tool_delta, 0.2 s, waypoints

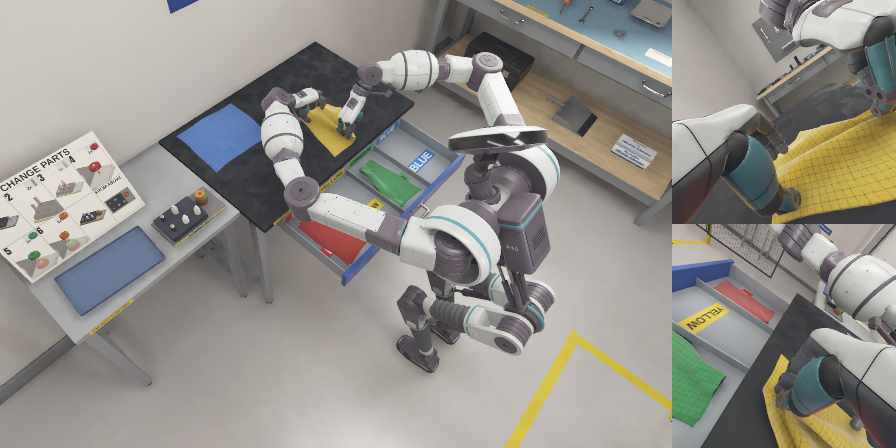R 136 1299 1259, -1 100 0, -66 -1 -75, 0, tips 19 50 154, 29 65 156, 5 56 152. L -5 1303 1378, 25 93 29, -61 38 -69, 57, tips 22 -19 153, 30 -97 155, 6 -97 155. Base. Camera 2158, 6 84 54, 100 -7 0

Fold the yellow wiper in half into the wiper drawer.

R500501500500500500500t505532486i500476490m501495497 L501501499501500499501t499500500i500500500 B500500500
